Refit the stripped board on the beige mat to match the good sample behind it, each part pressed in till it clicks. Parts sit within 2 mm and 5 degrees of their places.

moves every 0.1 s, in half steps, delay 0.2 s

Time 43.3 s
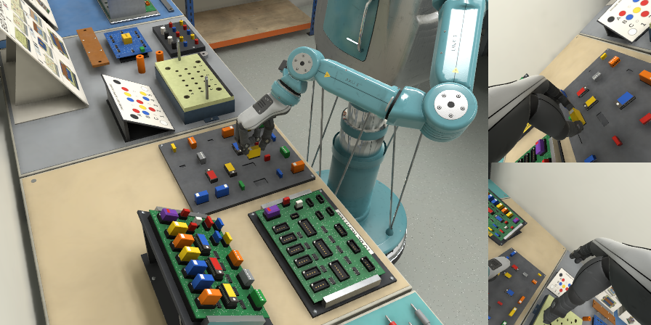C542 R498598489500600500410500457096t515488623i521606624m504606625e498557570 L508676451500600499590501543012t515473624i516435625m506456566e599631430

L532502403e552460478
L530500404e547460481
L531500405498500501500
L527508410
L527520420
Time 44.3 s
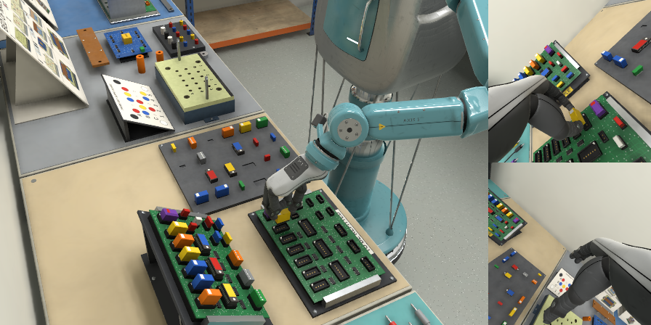C542 R498598489500600500410500457096t515488623i521606624m504606625e498557570 L521682411499600499590501543012t515473624i516435625m506456563e615620424

hold
hold
L497500499503498501500
L497502499506496501500
L499504498504496502500
L500506500
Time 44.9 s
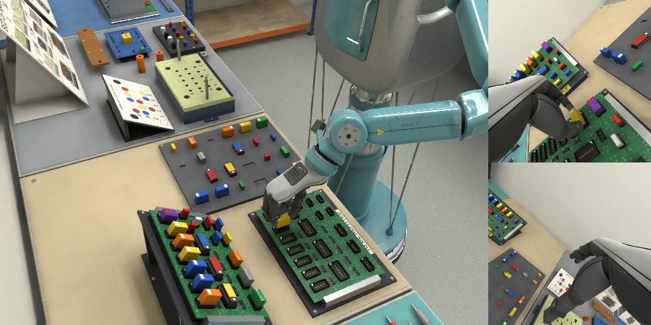C542 R498598489500600500410500457096t515488623i521606624m504606625e498557570 L520683411499600500590501543012t515473624i516435625m506456563e614620424

L500508500
L500508500
hold
hold
Lt501491498i501509498m500499500
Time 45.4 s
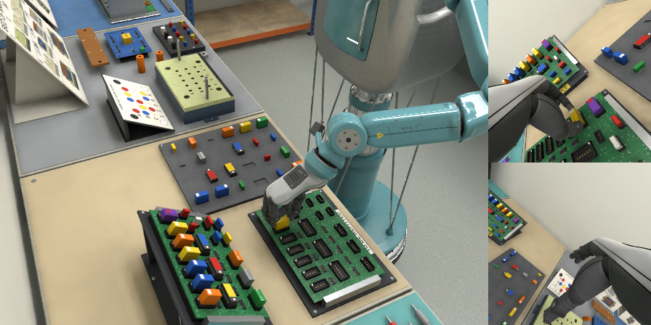C542 R498598489500600500410500457096t515488623i521606624m504606625e498557570 L520685411498600501589501545012t515473624i516435625m506456563e614621424

Lt500497499i500503499
Lt500501500i500499500m500501500
Lt500501500i500499500m500501500
Lt500502500i500498500
Lt500502500i500498500
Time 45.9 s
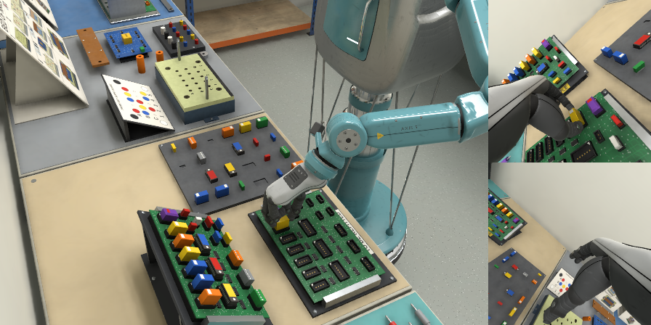C542 R498598489500600500410500457096t515488623i521606624m504606625e498557570 L520685411498600501589501545014t515474624i515434625m506456563e614621424

Lt500503500i500497500
Li500497500m500500502
Lt501502500i500497500m500500506
Lm500500508
L500496500501500497500
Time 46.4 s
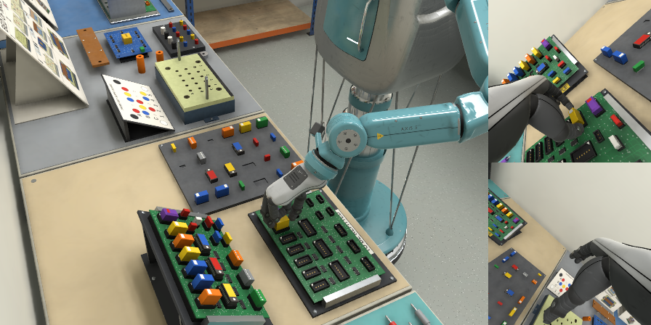C542 R498598489500600500410500457096t515488623i521606624m504606625e498557570 L520685411498600501589501545019t514477624i515430625m506456564e614621425

L500478500503500493500m500500505
L504462502504502488500m500500502
L520470508503504483500m500500502
L534490516505504482500m500500502
L526506514
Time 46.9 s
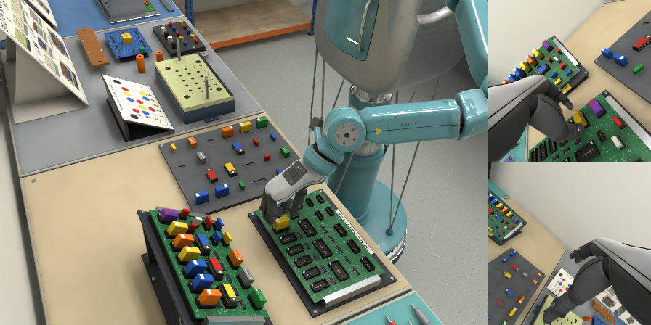C542 R498598489500600500410500457096t515488623i521606624m504606625e498557570 L521680411504600503590495544020t515478624i515428625m507457573e613618423

L512512504502500496500
L504520499
L505524497
L509534496
L511540495499500498500i499496501
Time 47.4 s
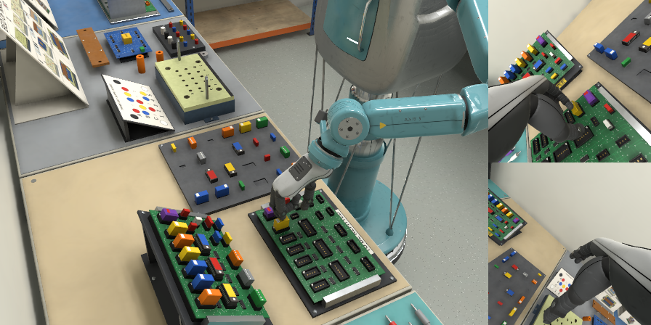C542 R498598489500600500410500457096t515488623i521606624m504606625e498557570 L526681413510599505590489543019t515478624i516431625m507457574e615618423

L514542496494500506500i499495502
L516544499492500513500i499493502
L516542499495500508500i498491503
Li498489503
L511538498502498492500i498489503
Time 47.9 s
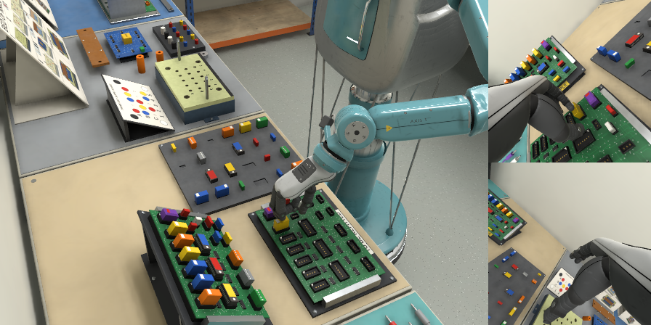C542 R498598490500600500410500457096t515488623i521606624m504606625e498557570 L525682413497600499591503542018t515478624i516434624m507457574e620617424

Li497488503
Li497486503
L512536500i497484502
L514512510i497483502
L514488525i497483502
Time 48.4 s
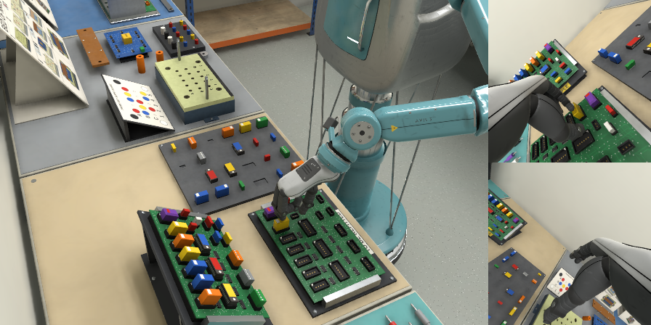C542 R498598490500600500410500457096t515488623i521606624m504606625e498557569 L525682413496600499591504542018t515478624i516433625m507457574e620617424

L510482556i498487501
L508484585i501500500
L512494602i502509499e499508503
L512500602i502511499
L511500598
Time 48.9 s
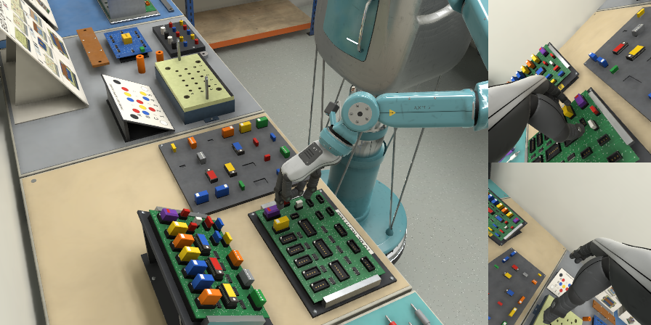C542 R498598489500600500410500457096t515488623i521606624m504606625e498557569 L529679427500600500590501543026t515478624i514418627m507457574e622617424

L512502599
L511506598
L510512589
L507528562
L505538533
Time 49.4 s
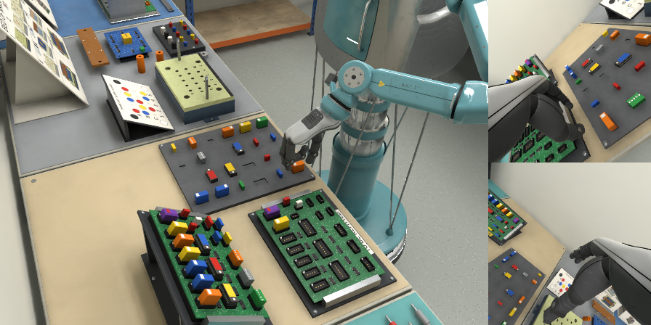C542 R498598489500600500410500457096t515488623i521606624m504606625e498557569 L532680453500600500590500543021t515478624i515427626m507457574e618627428

L502528511
hold
L500502500
hold
L500502500
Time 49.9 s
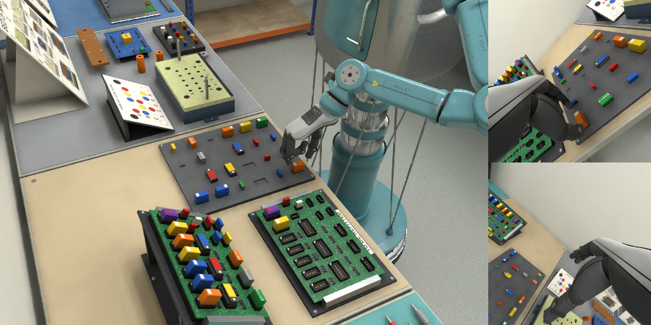C542 R498598489500600500410500457096t515488623i521606624m504606625e498557569 L533686459500600500590500543021t515478624i515427626m507457574e617631430

L500510500
L500518500
L500522500
L500518500
L500510500
hold
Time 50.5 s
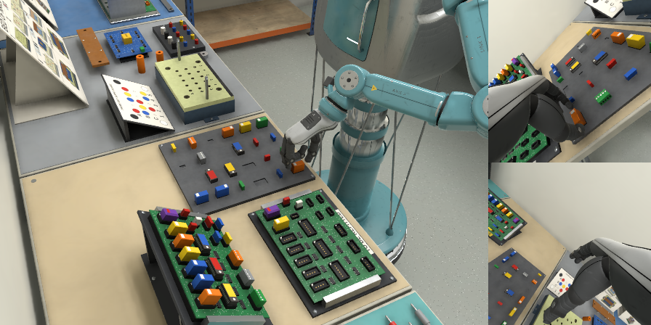C542 R498598489500600500410500457096t515488623i521606624m504606625e498557570 L533690459500600500590500543021t515478624i515427626m507457574e618632431

hold
Li500505500
Lt500497501i500507500
hold
Lt500496500
Lt500498500i500503500
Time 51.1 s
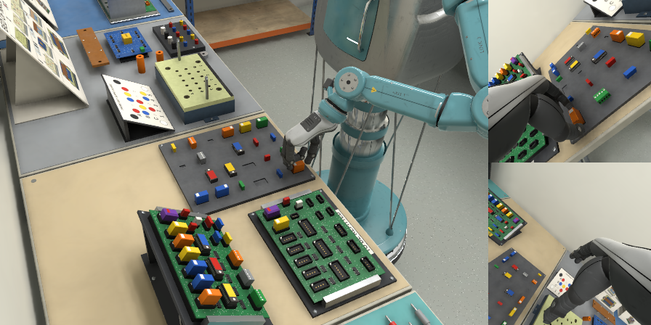C542 R498598489500600500410500457096t515488623i521606624m504606625e498557570 L533690459500600500590500543017t515477625i515433626m507457574e618633431

Lt500496499i501506498m500500499
Lt500492498i501511497m500500497
Lt501488497i502513496
Lm500500497
L500492500t501487497i502513496m500500497
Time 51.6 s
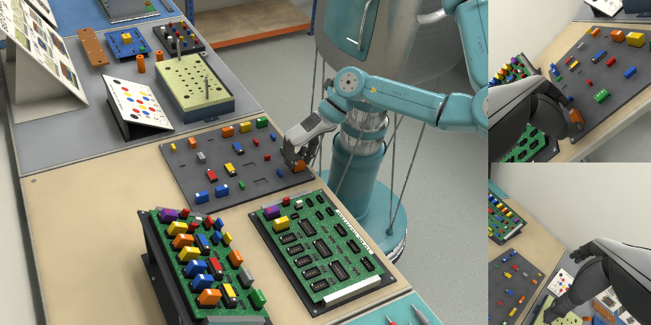C542 R498598489500600500410500457096t515488623i521606624m504606625e498557570 L533690459500600500590500543013t515474624i515436625m507456572e618633431

L498480497m500500497
L485466481m500500497
L470456462m500500497
L462450441
L462452427m500500497e486460475
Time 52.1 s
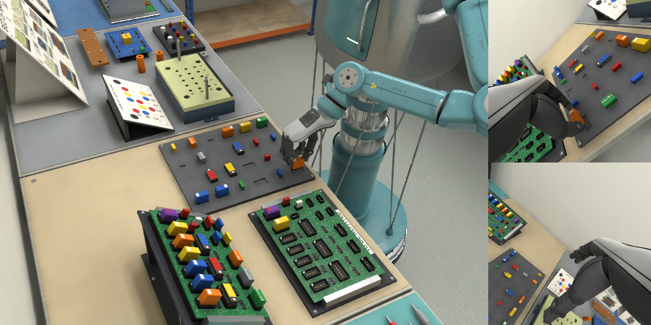C542 R498598489500600500410500457096t515488623i521606624m504606625e498557570 L530684455500600500590500543013t516474624i515436625m507456568e616630429

L472462413
L484478403m500500497
L495490398498500501500
L501496396
L503500395m500499499
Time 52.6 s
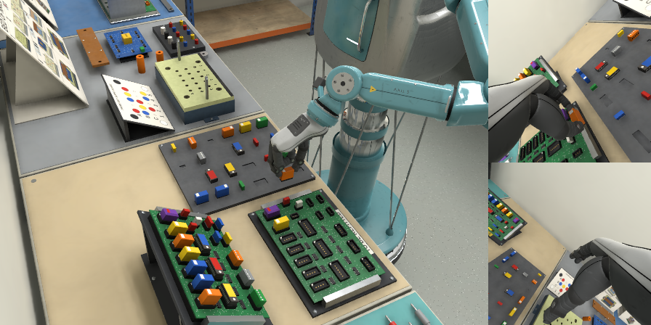C542 R498598489500600500410500457096t515488623i521606624m504606625e498557570 L523675432500600500590500543013t516474624i515436625m507456564e616620424

L503502398
L502512405499500503500
L502524420
L502536451
L502540482
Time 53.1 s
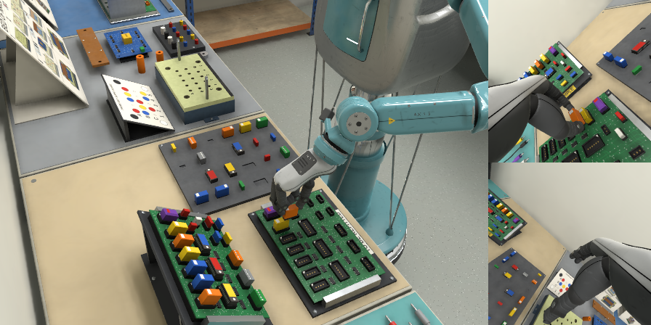C542 R498598489500600500410500457096t515488623i521606624m504606625e498557569 L524678407499600500590501543013t516474624i515436625m507455563e618616423

L501526497
L500508500
hold
hold
L497502499501500497500
L493504497504500495500
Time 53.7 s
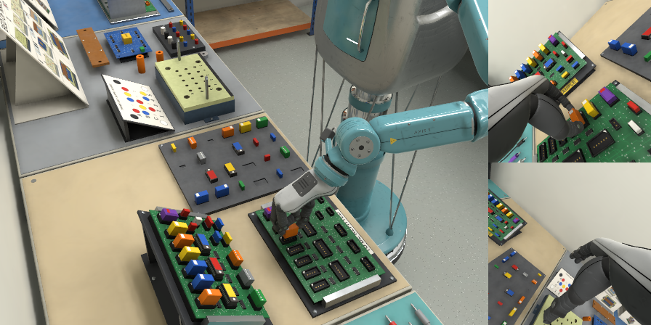C542 R498598489500600500410500457096t515488623i521606624m504606625e498557570 L524683404499600499590501543013t516474624i515436625m507455563e617618423

L494506499
L499506498
L500506500
L500506500
hold
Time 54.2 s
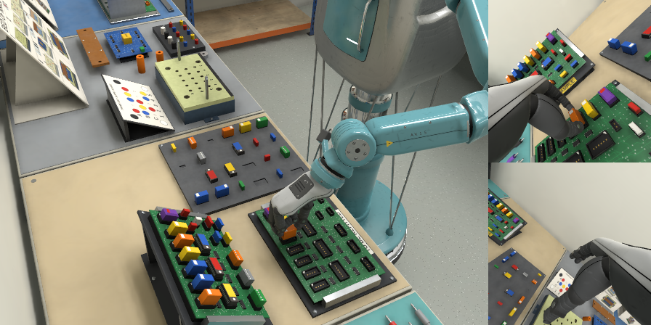C542 R498598489500600500410500457096t515488623i521606624m504606625e498557569 L523684404501600501590499543013t516474624i515436625m507455563e615619424

L500502500
hold
hold
Lt500493499i501506499
Lt500501500i500501500
Li500499500
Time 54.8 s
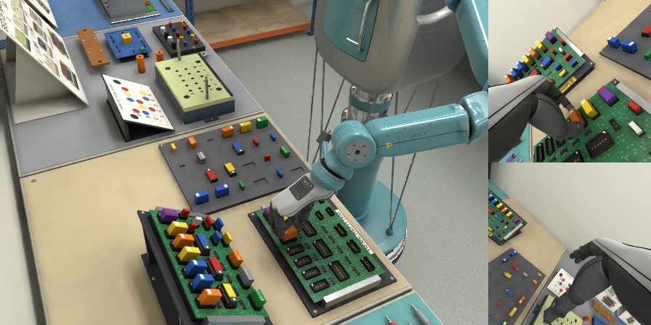C542 R498598489500600500410500457096t515488623i521606624m504606625e498557569 L523685404501600501590499543013t516474624i515436625m507455563e615619424

L500502500t500502500i500499500
Lt500502500i500498500
Lt500503500i500497500
Lt500503500i500497500
Lt500501500i500496500m500501503
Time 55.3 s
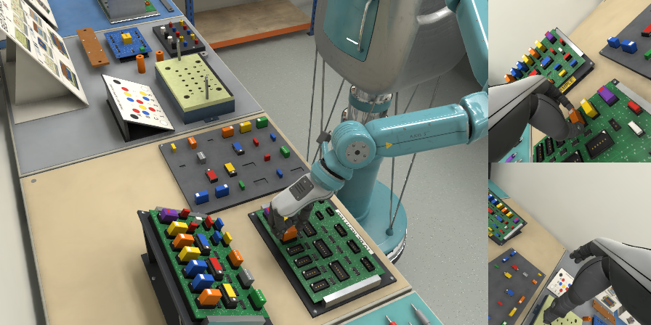C542 R498598489500600500410500457096t515488623i521606624m504606625e498557569 L523685404501600501590499543018t515477624i515433625m507455563e615620424

Lm500501507
Lm500502507
L500488500501502497500i500499500m499500506
L501466502502500492500m499500505
L512462507504500488500m500499503
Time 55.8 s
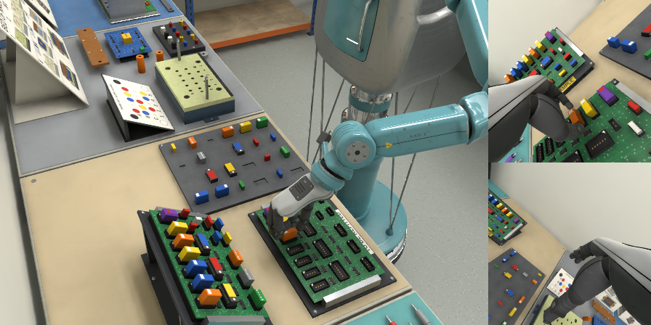C542 R498598489500600500410500457096t515488623i521606624m504606625e498557569 L523685404502600501591498542020t515478624i515429625m507457570e615619424

L530478514507500486500m500500502
L535498513507500488500m500500501
L520510508m500500501
L507518503
L503522498
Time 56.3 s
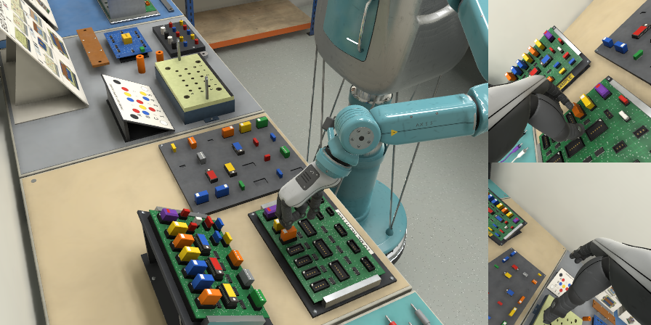C542 R498598489500600500410500457096t515488623i521606624m504606625e498557569 L529680407511599505590488542020t515478624i515428625m506457573e617616423

L508528497i500499500
L511538495
L514542496497498502500i499496501
L515544497492498510500i499495502
L516542499493500512500i499493502
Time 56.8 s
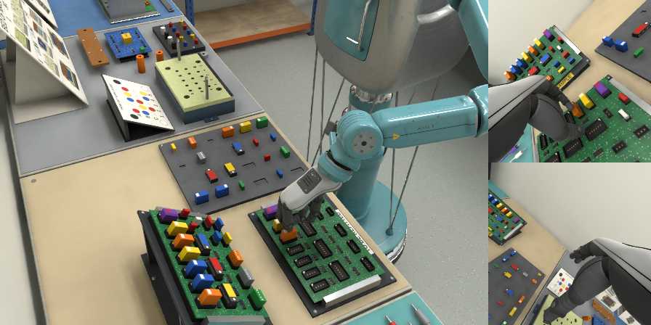C542 R498598490500600500410500457096t515488623i521606624m504606625e498557570 L528682406505600503590494543018t515478624i516433624m506457574e618616423

L514540500497500502500i498491503
Li498490503
Li498489503
Li498487503
L510524505503506491500t500495500i499499502
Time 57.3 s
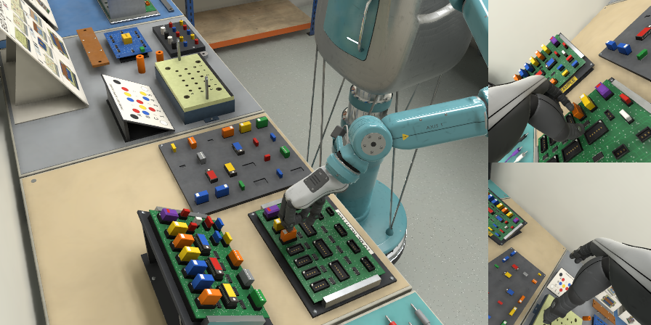C542 R498598490500600500410500457096t515488623i521606624m504606625e498557569 L528682406496600499590504542018t515478624i516434624m506457574e622615423

L502496518503516491500i499501501
L487484542502528492500t500495500i500504500e490488495
L467484574499540496500t500495499i501507498
L458488592499548498500t501485496i502516495m500500498
L455498596502550499500t500499500i499500500m500500501
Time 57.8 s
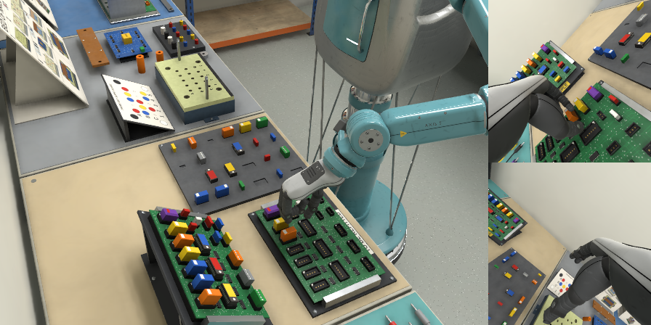C542 R498598489500600500410500457096t515488623i521606624m504606625e498557569 L526680414500600499597501525011t515472624i515435625m506457574e620614422

L454500594502548499500t500495499i500504499m500500499
L456500593500548500500t499506502i499492502m500500501
L457500595500548500500
L457500595502548499500
L454502594502548499500
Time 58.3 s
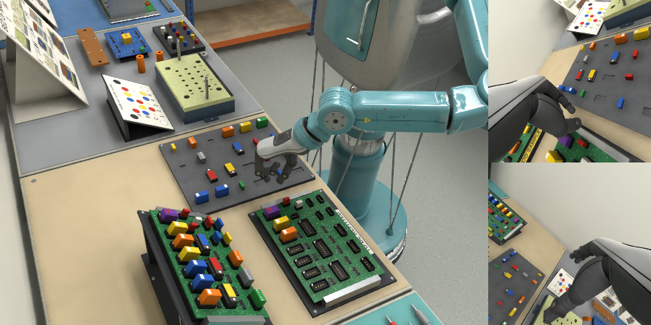C542 R498598489500600500410500457096t515488623i521606624m504606625e498557569 L515679440500600499598500480007t515469624i516437624m507457574e609621424

L454500594501548502500t500501500
L457500595501548502500
L457500595500548500500e421516525
L456500593500548500500e417512530
L456500593500548500500
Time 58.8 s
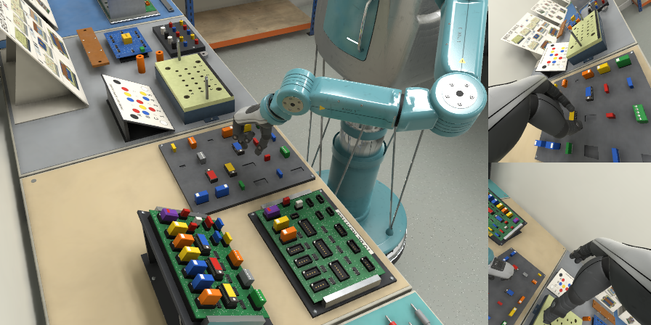C542 R498598489500600500410500457096t515488623i521606624m504606625e498557569 L503680465500600500580500440010t515471624i515435625m507457574e590628430

L456502593500548500500
L458506592500548500500
L466518572500540500500
L481534544500526500500
L492534520500514500500
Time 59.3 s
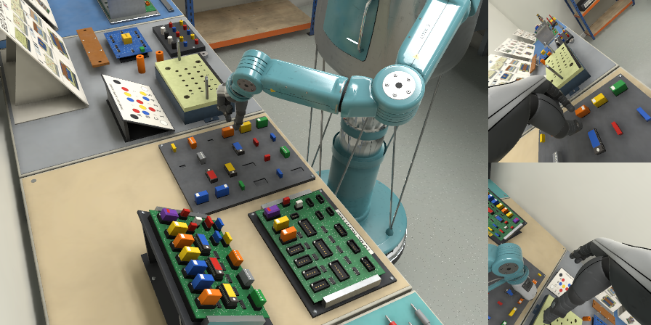C542 R497598489500600500410500457096t515488623i521606624m504606625e498557569 L492681488500600500548500412010t515471624i515435625m507457574e568631443

L499520506
hold
hold
hold
L502510499
L502520499
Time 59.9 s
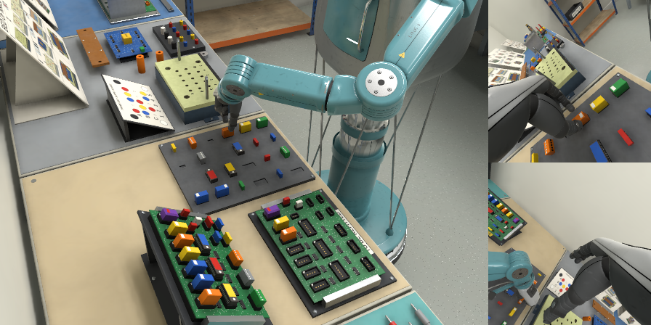C542 R498598489500600500410500457096t515488623i521606624m504606625e498557569 L491686491500600500543500410010t515471624i515435625m507457574e566632446

L502522499
L500518500
hold
L500504500
hold
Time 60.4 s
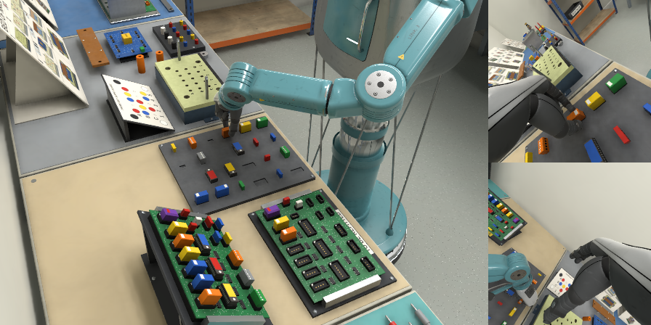C542 R498598489500600500410500457096t515488623i521606624m504606625e498557570 L492690490500600500543500410010t515471624i515435625m507457574e566634447

hold
Lt500495500i500503500
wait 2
Lt500497500i500503500
Lt500498500
Li500503500
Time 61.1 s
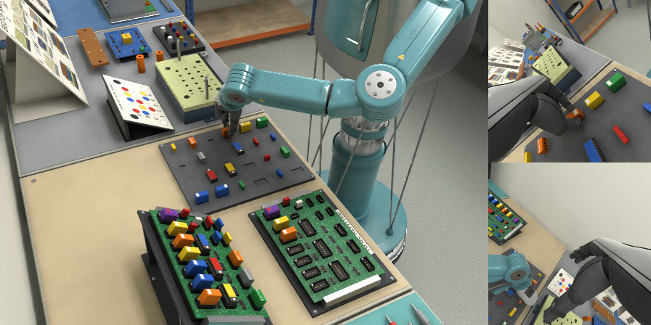C542 R498598489500600500410500457096t515488623i521606624m504606625e498557570 L492690490500600500543500410003t515466624i516438625m507457574e566634447

Li500501500
Lt501494498i501505498m500500499
Lt501489496i501510496m500500497
Lt501488496i502511496
L500488500501496502500m500500497
L500468500501490502500m500500497
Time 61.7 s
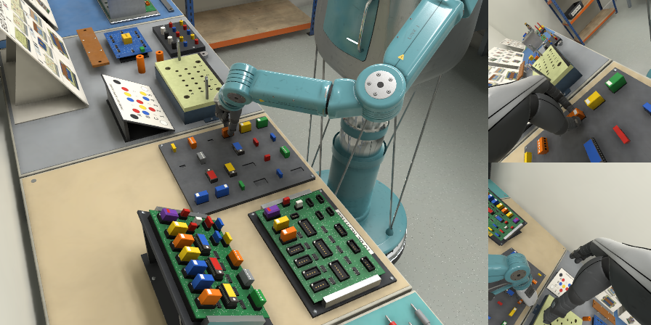C542 R498598489500600500410500457096t515488623i521606624m504606625e498557570 L492690490500600500543500410000t515464624i516441624m507457572e566634447

L503448491500474500500m500500497
L510432475500454500500m500500497
L520440451503438501500
L530464425503432501500m500500497e576482445
L537488411502430499500
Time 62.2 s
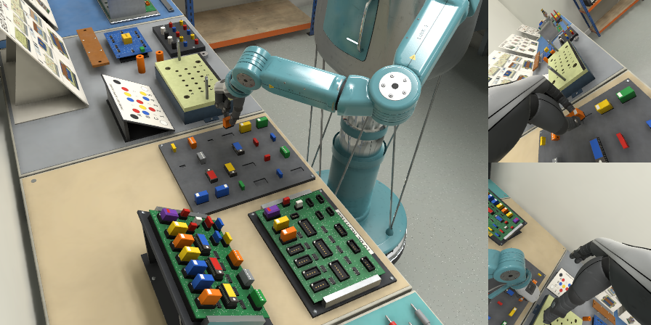C542 R497598489500600500410500457096t515488623i521606624m504606625e498557570 L494677485499600500568501427000t515464624i516441624m507456568e574630438

L538498408500430500500m500500497
L538500408501430502500
L539500405501430502500
L539500405501430502500m500499498
L538502408500430500500
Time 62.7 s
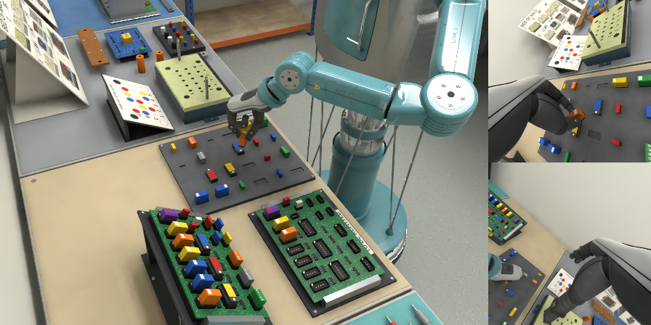C542 R498598489500600500410500457096t515488623i521606624m504606625e498557570 L503675461498600500598502482000t515464624i516441624m507456564e595628429

L538500408500430500500
L538500408500430500500
L537500407498430501500
L537502407498430501500
L538502408498430501500e515494497
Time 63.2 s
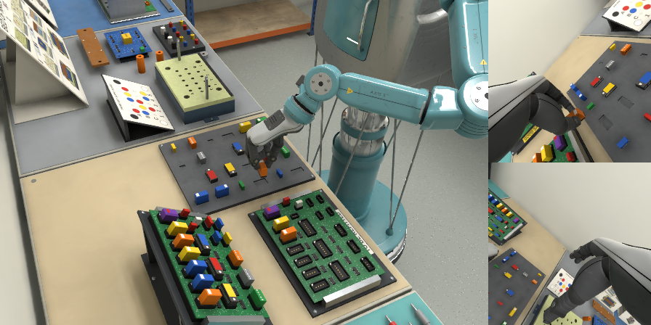C542 R498598489500600500410500457096t515488623i521606624m504606625e498557570 L513675436497600499590503544001t515464624i516441624m507455563e607627427

L539500405498430501500
L537500407498430501500
L538500408500430500500
L536500409499430498500
L537500407497430499500
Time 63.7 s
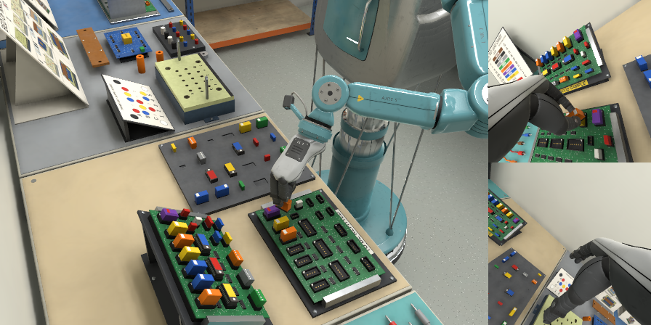C542 R498598489500600500410500457096t515488623i521606624m504606625e498557570 L523675411498600497546504589001t515464624i516441624m507455563e609627427

L537500407497430499500
L537500407497430499500e463502502
L535506410497432499500e454500503
L534514413497432499500
L524526434499444498500
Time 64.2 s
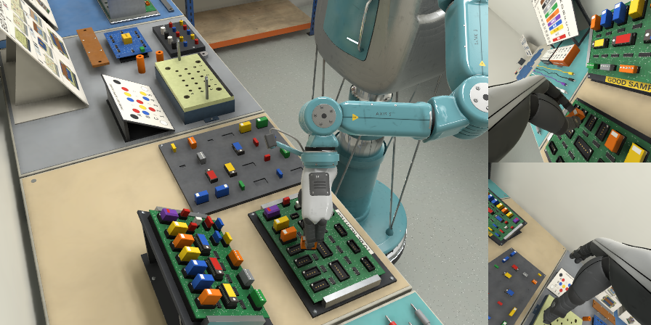C542 R498598489500600500410500457096t515488623i521606624m504606625e498557570 L533676386501600495483505598001t515464624i516441624m507455563e601628428

L513540465499464498500
L503538491497482499500
hold
L498504501t502489496
L499500498500500500500
